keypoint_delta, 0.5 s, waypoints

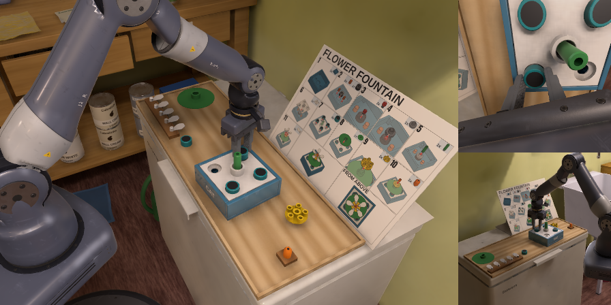R 35 657 744, 0 100 0, -68 0 -74, 33. Base. Camera 746, 0 67 75, 100 0 0

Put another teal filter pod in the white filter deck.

R500509500497499496504499503 B500500500
